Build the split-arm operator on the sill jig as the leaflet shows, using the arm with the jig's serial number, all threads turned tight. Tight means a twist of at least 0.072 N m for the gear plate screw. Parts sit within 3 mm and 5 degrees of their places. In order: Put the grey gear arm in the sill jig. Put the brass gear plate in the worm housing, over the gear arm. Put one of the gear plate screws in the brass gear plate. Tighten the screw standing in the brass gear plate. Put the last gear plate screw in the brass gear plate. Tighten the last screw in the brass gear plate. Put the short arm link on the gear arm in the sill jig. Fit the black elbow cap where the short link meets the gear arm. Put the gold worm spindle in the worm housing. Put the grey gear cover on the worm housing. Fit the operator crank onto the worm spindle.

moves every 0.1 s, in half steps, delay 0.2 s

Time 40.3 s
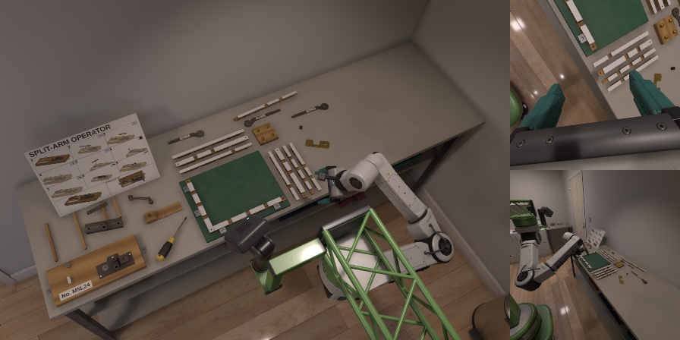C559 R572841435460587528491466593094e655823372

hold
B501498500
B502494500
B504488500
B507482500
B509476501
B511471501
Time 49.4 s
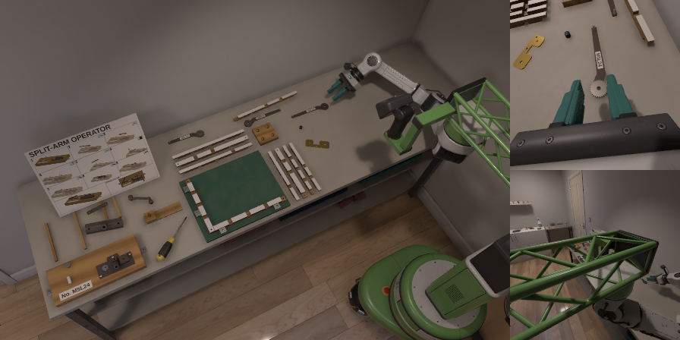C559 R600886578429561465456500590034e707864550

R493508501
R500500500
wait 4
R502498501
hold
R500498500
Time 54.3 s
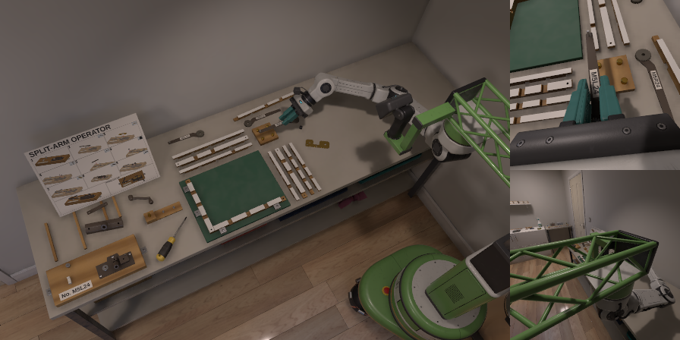C559 R538875527429560464455500589017e660855550

R423496427
R421496426
R422496424500500500500
R424496425
R424496425
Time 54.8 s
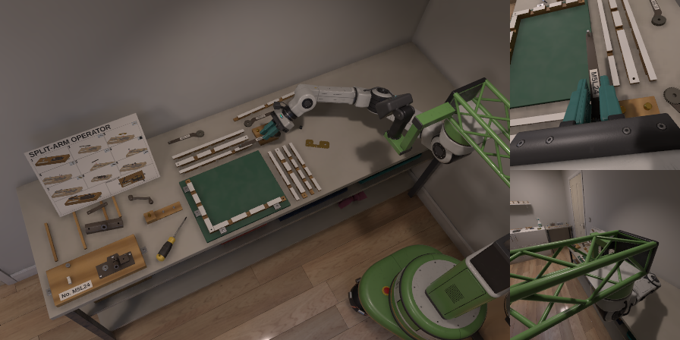C559 R519875509429561464455500589017e639849541

R423496427
R430494435
R446496447
R467498467
R485498486
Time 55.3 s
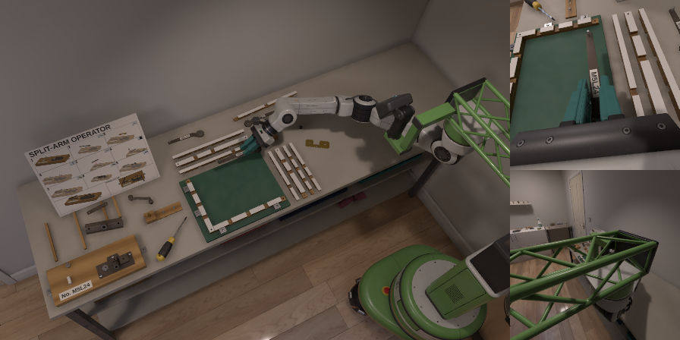C559 R499874491429561464455500589017e621844526

hold
hold
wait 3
B500502500
B499506500
B498510500
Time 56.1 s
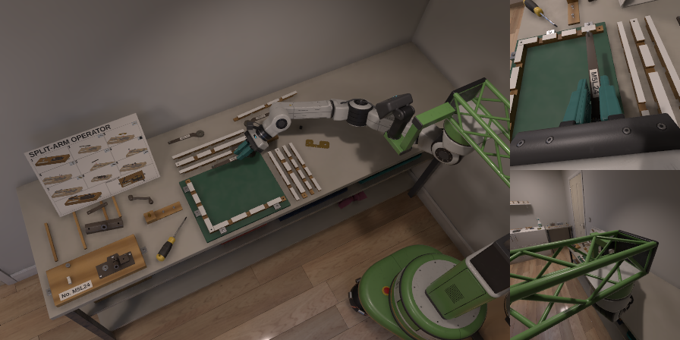C559 R496874487429561464455500589017e619844523

B497514500
B496518500
B495522499
B495525499
B494529500
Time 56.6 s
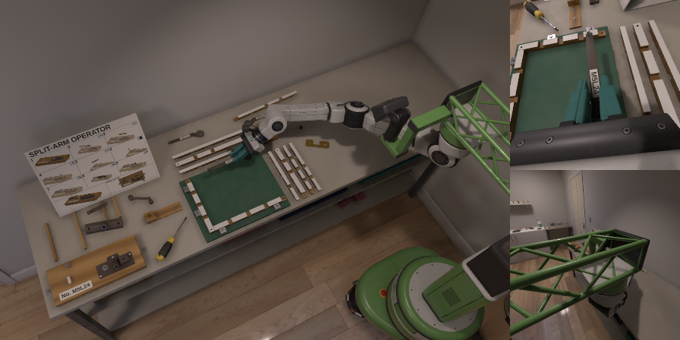C559 R490874482429561464455500589017e612844518

B493533500
B492536500
B492538500
B492541499
B491544499
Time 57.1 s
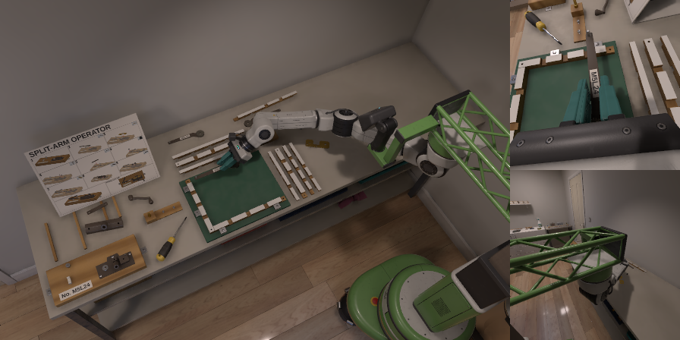C559 R477874472429561464455500589017e598844506

B490547500
B489549500
B489551499
B489552499
B489553500
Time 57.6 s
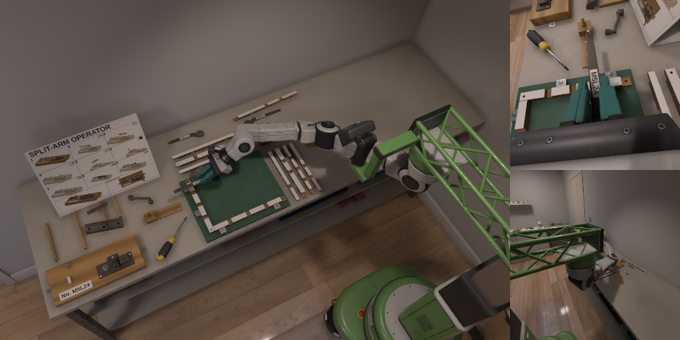C559 R455874454429561464455500589017e577844490

B489554500
B489554499
B489554499
B488554500
B488555500
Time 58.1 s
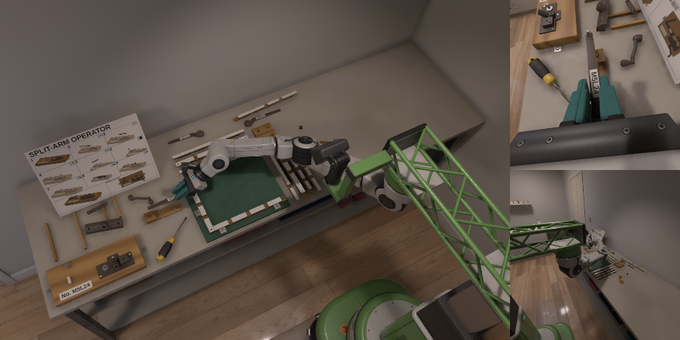C559 R433874438429561465455500589017e554844471

B489554499
B489553499
B489551500
B490549500
B490548500
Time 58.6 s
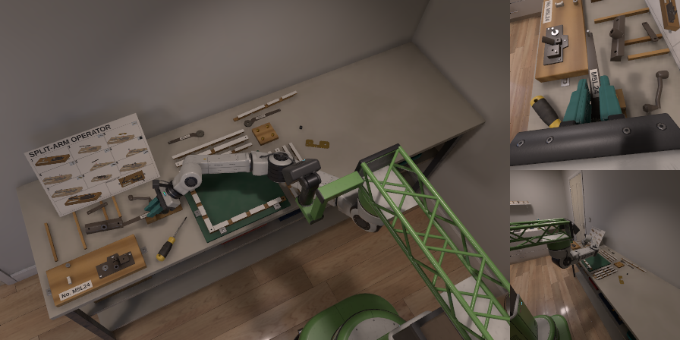C559 R408874417429561465455500590017e531844452

B490546499
B491543499
B492540500
B492538500
B493535500
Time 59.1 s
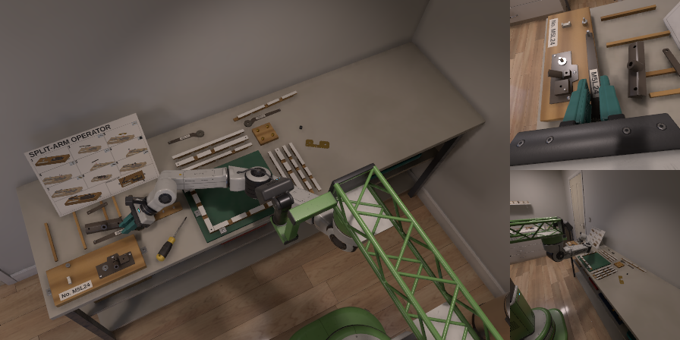C559 R388874402429561465456500590017e511844437

B494531500
B494527500
B495524499
B496521499
B496517500
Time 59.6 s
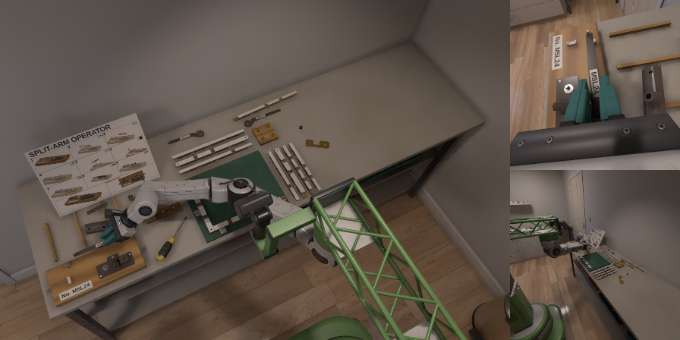C559 R375874392429561465456500590017e498844427

B497512500
B498508500
hold
hold
hold
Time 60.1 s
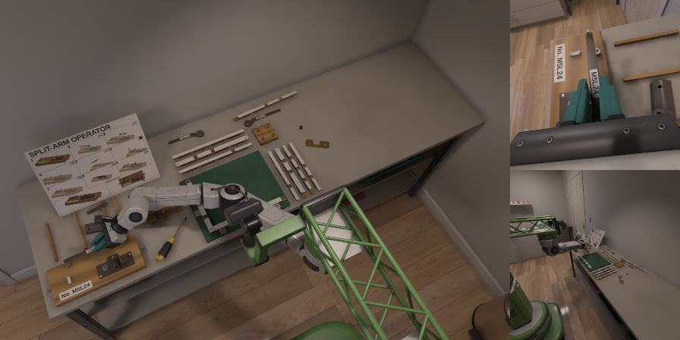C559 R370874388429561465456500590017e494844423

hold
R502502501
R503514508
R504526513500502500500
R502520510
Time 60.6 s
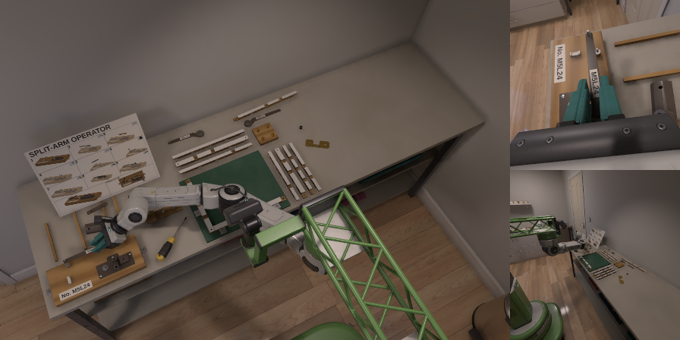C559 R371875389429561465456500590017e494845423

hold
hold
hold
R493504479
R484508456
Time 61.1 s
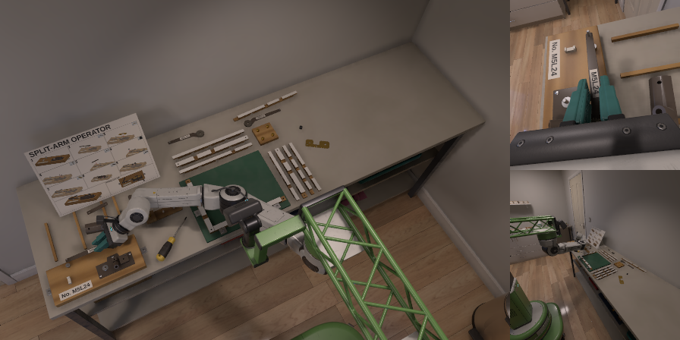C559 R371878390428561466457500590017e495846423

R477512439
R474512440
R477514439
R478514446
R487518464
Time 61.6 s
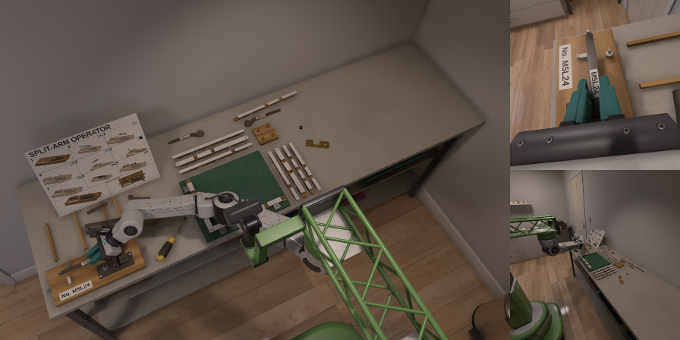C559 R365882374428561465456500590017e488846414

R494522486
R500520500
R501516498499500502500
R501516498
R500520500
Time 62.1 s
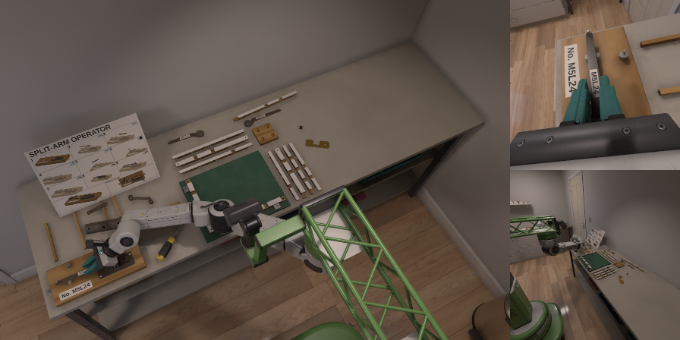C559 R363886371428560465457500590017e486848409

R500512500
hold
hold
R502500501500500500511
hold
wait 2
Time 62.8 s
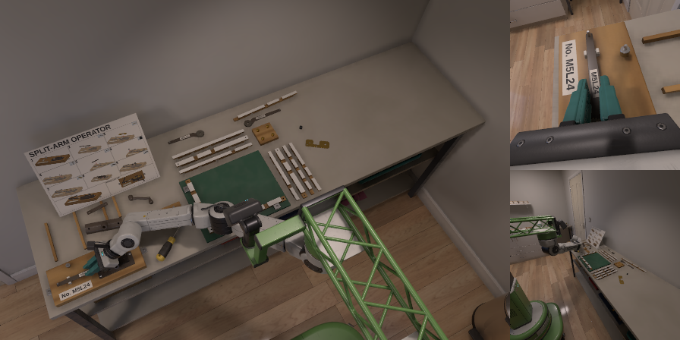C559 R363889371428560465457500590017e487850408

hold
hold
R501484498
R501460498
R500442500
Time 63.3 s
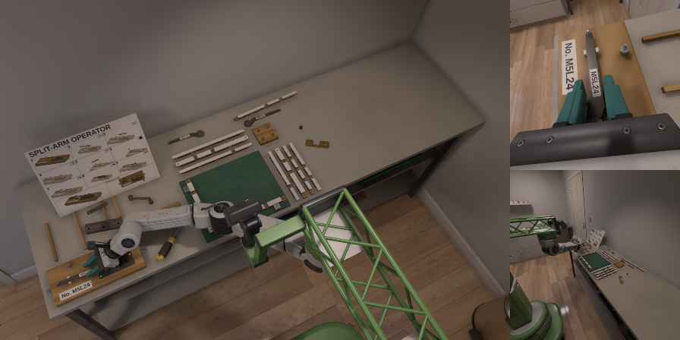C559 R363888371428560465457500590028e487849409

R499440502
R499454502
R500476500
hold
hold
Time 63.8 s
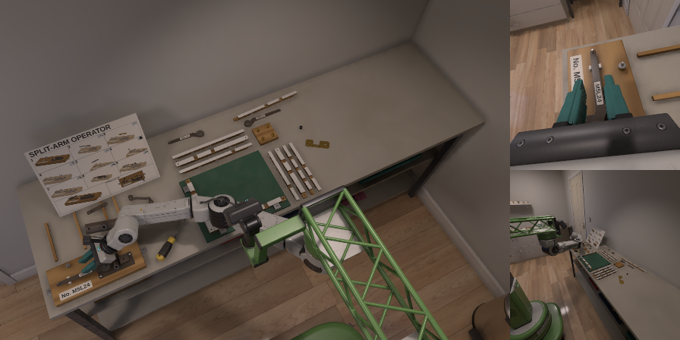C559 R363876371428560465457500590028e486843411

R522498518501512498524
R546498539500524496500
R569496559496534494500e554482585
R581498565495542493500e561482584
R587496573495546493500
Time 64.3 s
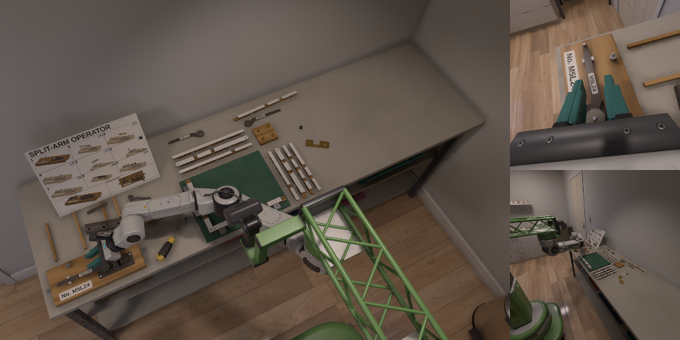C559 R372876378425562476471501596035e493840423

R588498573497546492500
R590498574496546491500
R591498573496548491500
R593498574496548491500
R593498573496546491500
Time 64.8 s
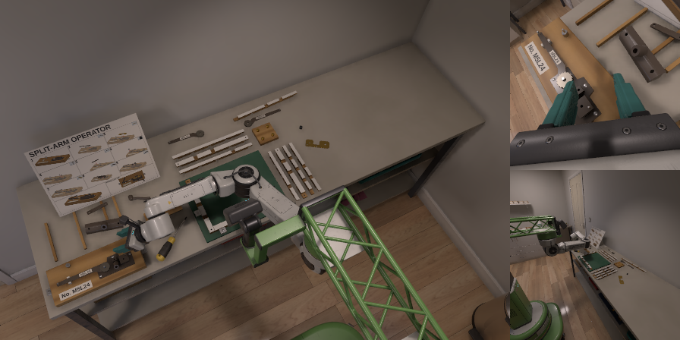C559 R395876398425566505512506599052e509836440

R593498574496546491500
R593498573496548489500
R594498572496548489500
R596498573496548491500e545486527
R596498571497546492500e546488525
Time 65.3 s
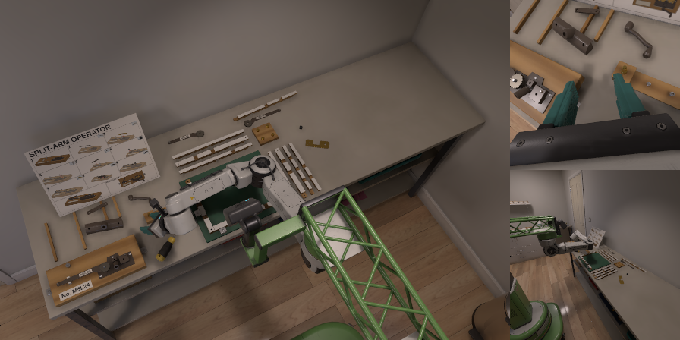C559 R422875419440572534556508583052e522835449

R596498571498546490500
R596498568496548491500
R597498569496548491500
R597500569495548493500e550478521
R597500569495546493500e550448521
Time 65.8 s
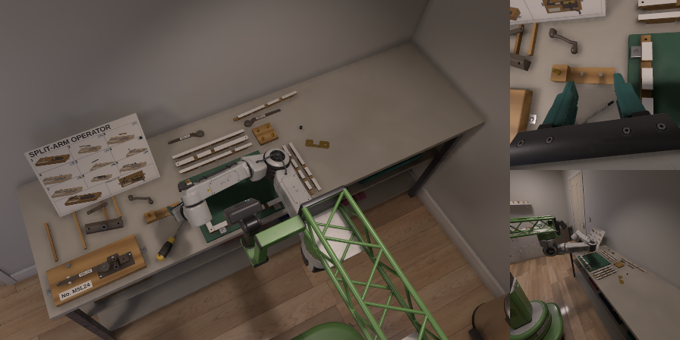C559 R448875437463576553585506552052e535834455

R596498566494546495500e553432520
R597498565493548496500
R597500565493548496500
R596502566493546496500
R596500564494546499500
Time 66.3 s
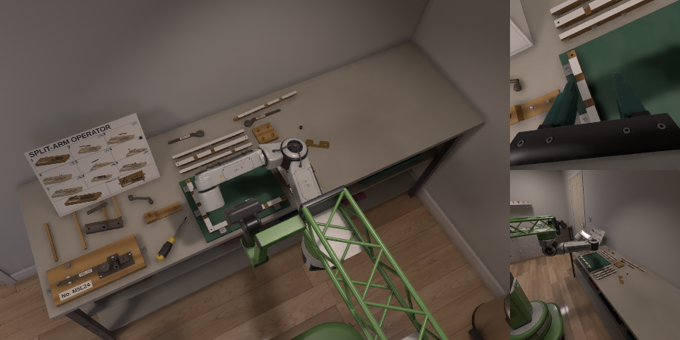C559 R473875455489580558599505512052e550824460

R596500564493546501500
R594502563495546502500
R596502564494548504500
R595504561494548504500
R595504561494546504500
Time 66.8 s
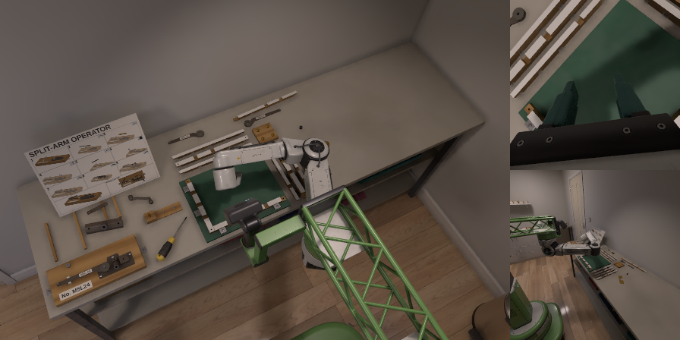C559 R498875472512584553595506469052e570827461

R593504560494546504500
R593502560495548506500
R593504560495546506500
R593504560495546506500
R591504559495546506500
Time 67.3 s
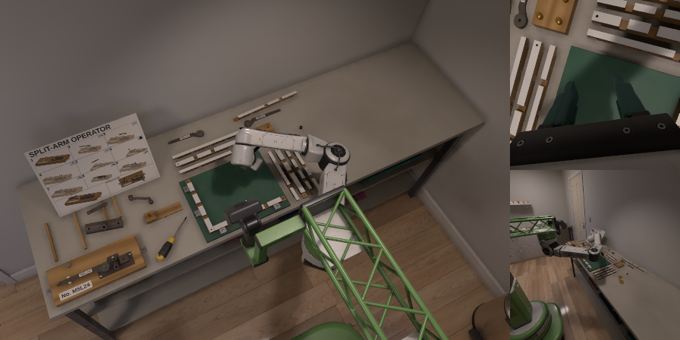C559 R523877488528588539573507432052e588829458

R591502559493546505500
R591504559493546505500
R589504558496548504500
R589504558496548504500
R589502558495546506500e521402499
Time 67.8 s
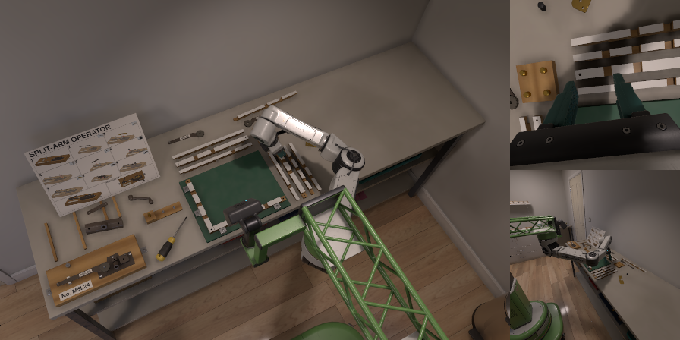C559 R545878502535591522541506409052e599831454

R588508557495544506500e513402502
R589506558497546505500e506468501
R577528552495538506500e499520502
R567530545496530503500e492520503
R552536535497522501500
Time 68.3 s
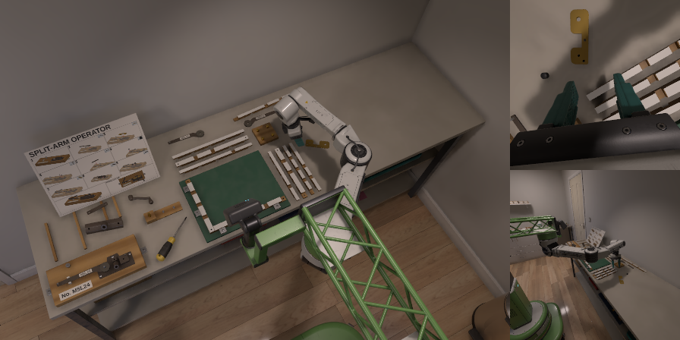C559 R569882518535594501499501400052e601820454

R538534526499516502500
R521520515499510502500
hold
hold
hold
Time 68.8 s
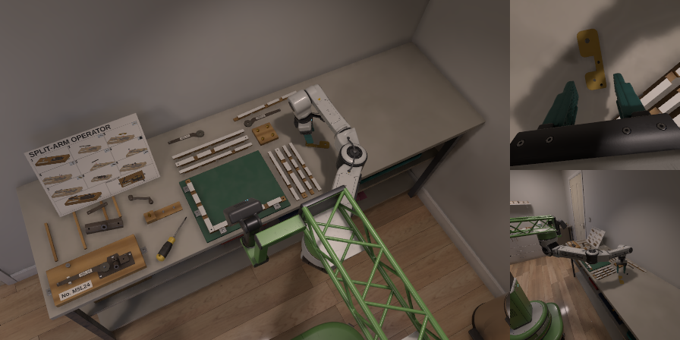C559 R576887523534594496488500401052e599824455

R506520501501498498500
R511540501
R512546499
R509540500
R504534500
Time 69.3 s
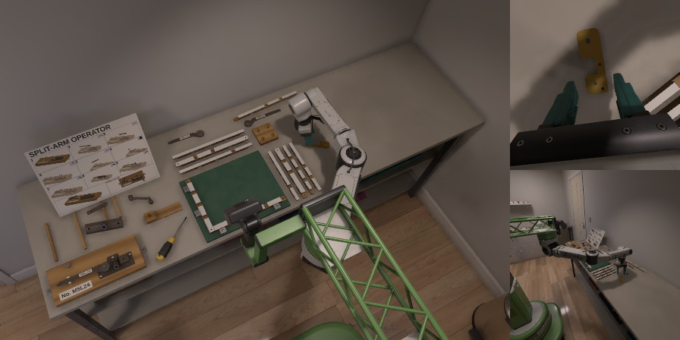C559 R578895523534594496489500401052e599828455

R502528501
R500516500
hold
hold
R500500500502498501460
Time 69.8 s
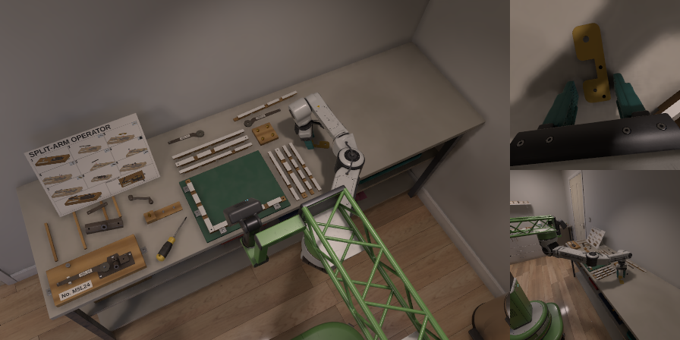C559 R579900523534594496489500401052e598831455

R500500500502498501460
R501500498500500500460
hold
hold
R499500502500500500460
R500500500500500500464
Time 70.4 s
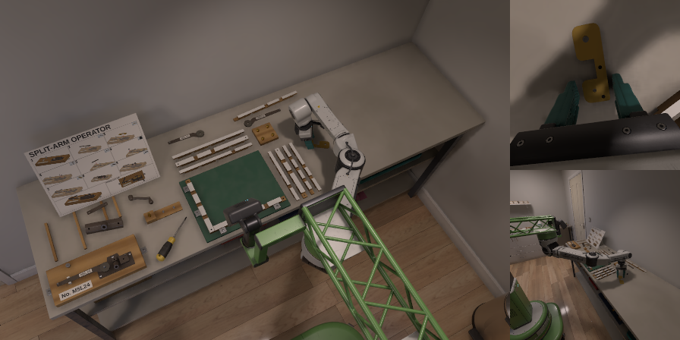C559 R579900523534594496489500401040e599831454

R500500500
R500486500
R500460500
R499430497500498500500
R494412495500496500500
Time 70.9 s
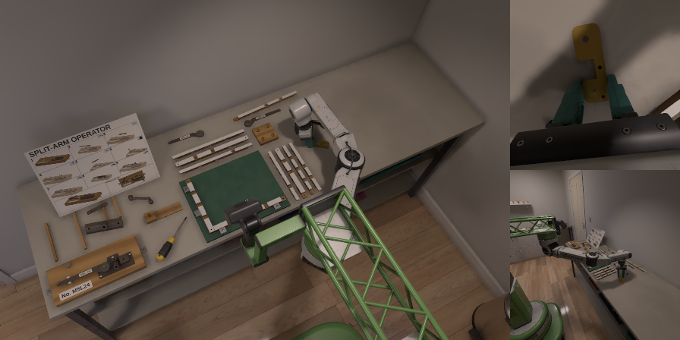C559 R579896523534594497489500401036e599829454

R479418485500484500500
R456438467500464500500
R441464453500450500500
R432482448500444500500
R428494448498444499500
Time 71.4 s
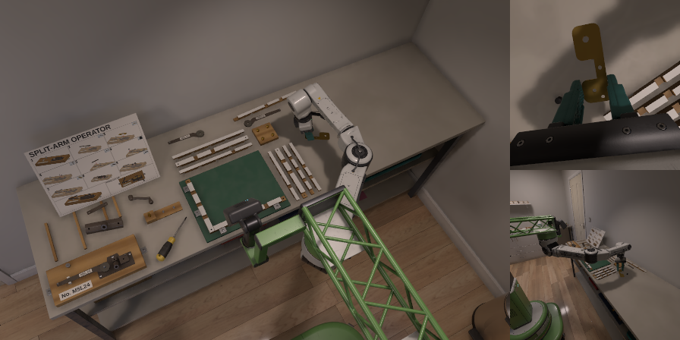C559 R570879517534594505513501401036e605819452

R426496447498444499500
R427496445500442500500
R429496446500442500500
R427496445498442499500
R424496446498442499500
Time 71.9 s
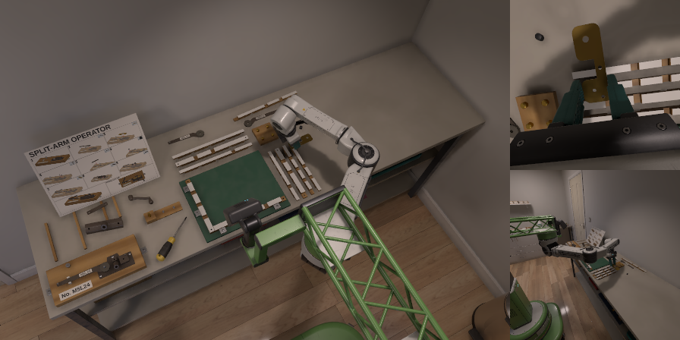C559 R551878503528594522561501421036e608816451

R425494444500444500500
R425494444499444502500e491504504
R425496444499442502500
R425498444500442500500
R425494444500444500500
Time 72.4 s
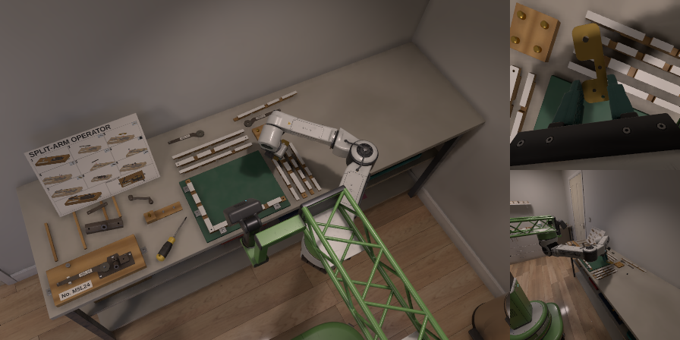C559 R533877490515594531591500458036e605816452

R426496443498444499500
R424498442498442499500
R424498442500442500500
R424498442499442502500
R425498440499444502500
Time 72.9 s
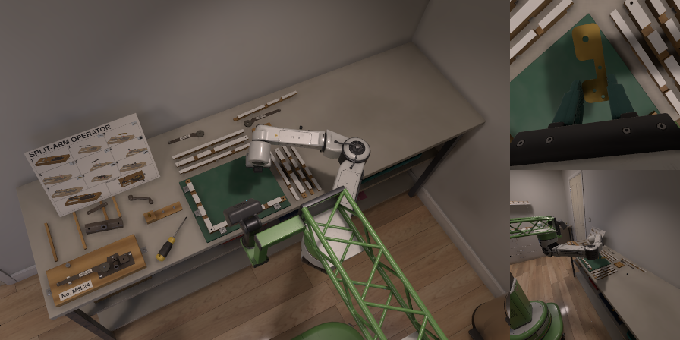C559 R513876475498594534600499510036e596815456

R425500440500444500500
R425500440500442500500
R426500438500442500500
R426498438500442500500
R426500438500442500500
